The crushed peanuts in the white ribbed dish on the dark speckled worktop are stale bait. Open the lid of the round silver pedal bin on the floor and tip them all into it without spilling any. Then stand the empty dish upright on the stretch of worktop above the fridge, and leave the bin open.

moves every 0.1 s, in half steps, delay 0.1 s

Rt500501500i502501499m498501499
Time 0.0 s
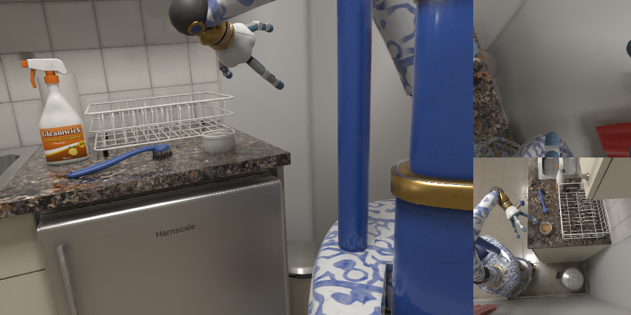C515 R511507461547536580588472461142t500418647i571541647m429541647e562470416

Ri513508492m487508492
Rt500519506i514508492m486508492
Rt500522506i514508491m486508491
Rt500522506i511506492m489506492
Rt500523503
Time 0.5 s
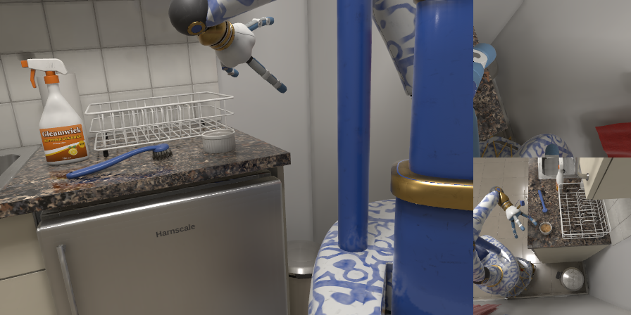C515 R511507461547536580588472461142t500439653i586550637m414550637e562470416

Rt500523501
Rt500523500
Rt500523498
Rt500522497
Rt500519497
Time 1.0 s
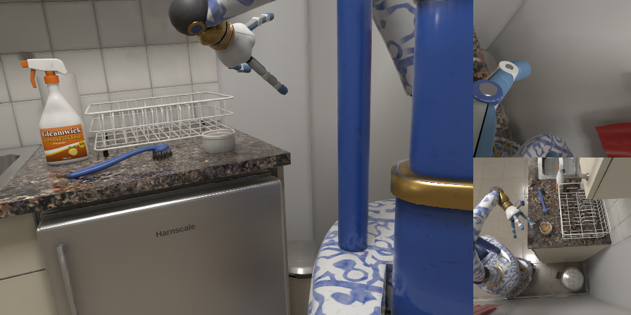C515 R511507461547536580588472461140t500474653i590552634m410552634e562470416

Rt500513497
Rt500508497
Rt500505498
R508508515497500501500t500504498
R518524537492498504500t500504497
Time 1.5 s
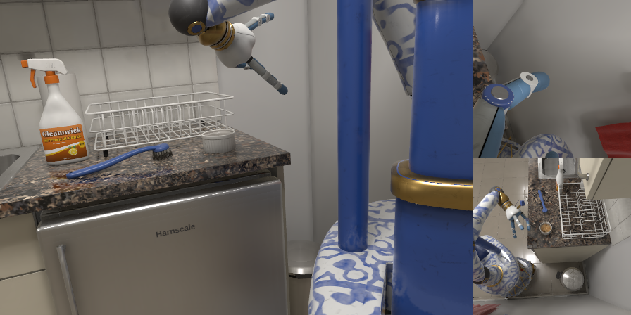C515 R512507462547537580588472461130t500489649i590552634m410552634e563469416

R530540560489498507500t500504497
R537550576487496508500t500504497
R542558588484494510500t500503498
R545562591482492509500
R547564590484490510500t500501499
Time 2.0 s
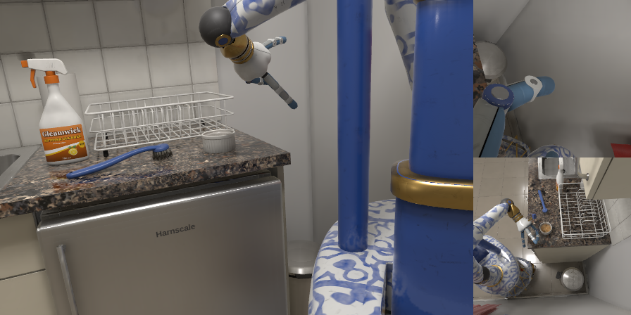C515 R521521482541549577591474468127t500495645i591552634m409552634e572467418

R548568588487488508500
R547574584487484507500
R546578579489482503500
R546584573492480500500
R546588569492478498500
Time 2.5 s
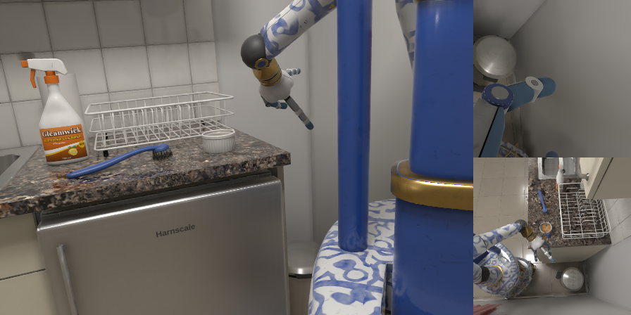C515 R534542504529558576595474483126t500495644i591552634m409552634e578466421

R544594562491476495500
R542596553492474491500
R539602544493474489500
R537608537492472487500
R533608529490470486500
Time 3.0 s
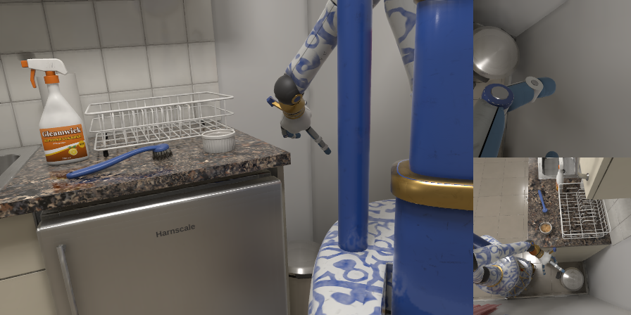C515 R544569518518562576594465507126t500495644i591552634m409552634e575470433

R529610522488470486500
R522612515486470483500
R515612513487466481500
R512608510486464479500
R506604506486462477500
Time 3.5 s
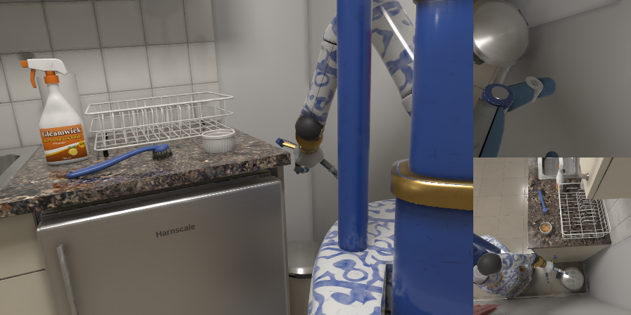C515 R550598522507569572580453537126t500495644i591552634m409552634e571481452

R502602507484460476500
R501600509485458474500
R501596509486456472500
R500592508484456472500
R499588510484454470500
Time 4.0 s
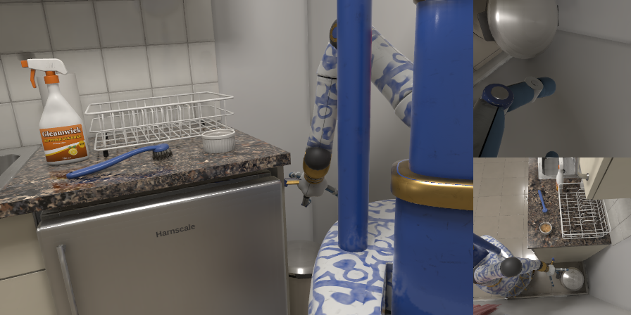C515 R550626524500578562545444570126t500495644i591552634m409552634e566498468

R499588510485454468500
R499586510484454470500
R496582511484456470500
R497568510487462475500
R496554507489470480500
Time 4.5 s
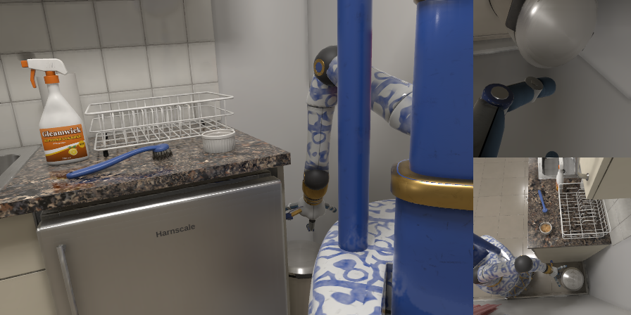C515 R550648527499586551497449586126t500495644i591552634m409552634e557515474

R499532504492482487500
hold
hold
R502498501502500501500
hold
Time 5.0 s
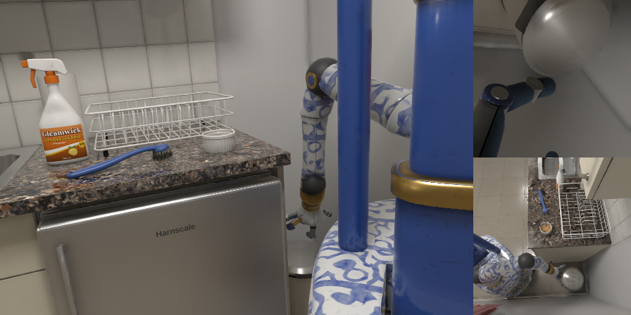C515 R549653527501588548487453587126t500495644i591552634m409552634e554519474

R501500498500500500500
hold
R500504500
R500512500e495514496
R500526500e495526496
R500538500e498538499
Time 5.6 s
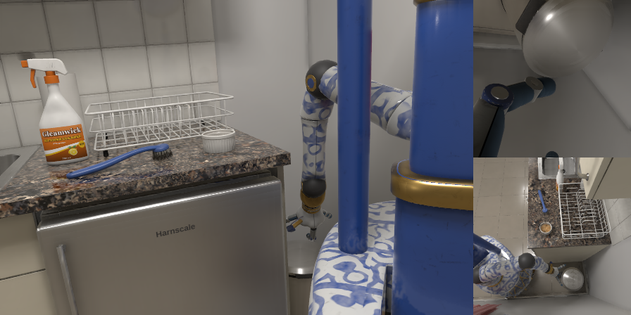C515 R550656527501588548487453587126t500495644i591552634m409552634e554522474

R500548500e501548504
R500548500e501548503
R500546500e500546500
R500544500e500546500
R500542500e500544500
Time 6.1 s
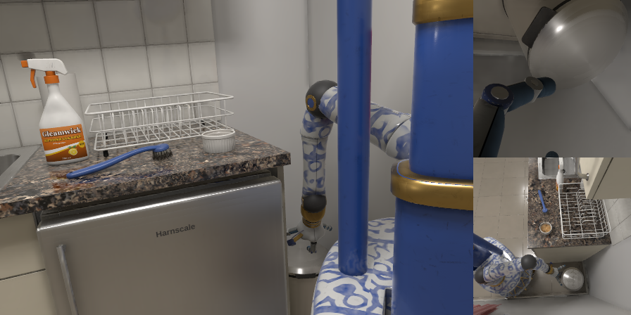C515 R550669527501588548487453587126t500495644i591552634m409552634e554535474

R500540500e500542500
R500540500e500540500
R500540500e500540500
R500540500e500542500
R500540500e500540500
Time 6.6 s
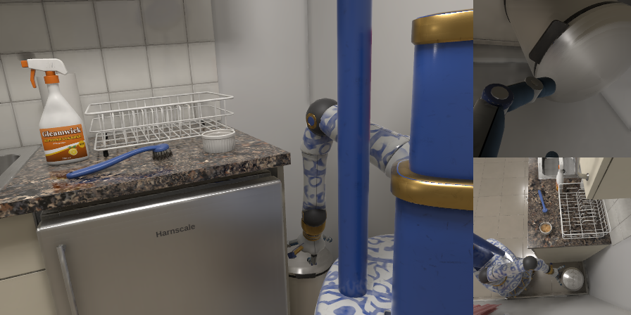C515 R549680527501588548487453587126t500495644i591552634m409552634e554546474

R500538500e500538500
R500536500e500538500
R500530500e501532498
R500522500e501524496
hold
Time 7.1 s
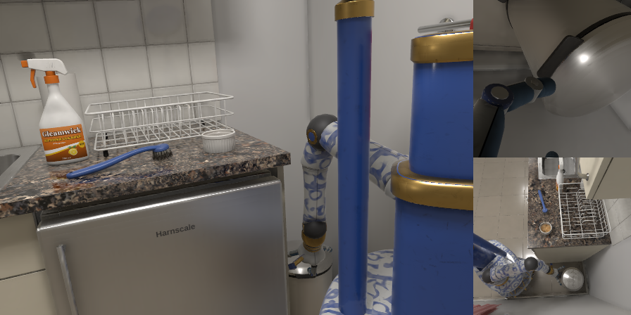C515 R549689527501588548487453587126t500495644i591552634m409552634e554555474

hold
hold
hold
hold
R497526501i501501499m499501499
R495550503500498500500
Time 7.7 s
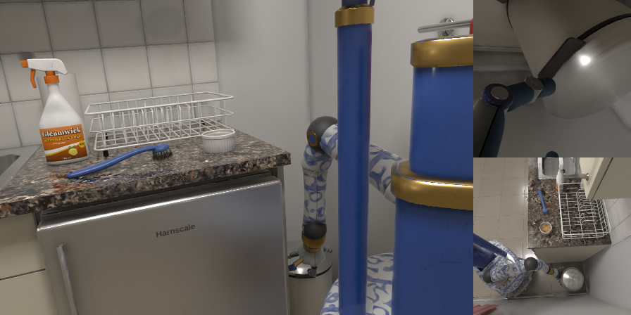C515 R549689527501588548487453587126t500495644i591552634m409552634e554557474

R492558504500496500500
R494552505
R496540513500498500500
R495526522
R498512527
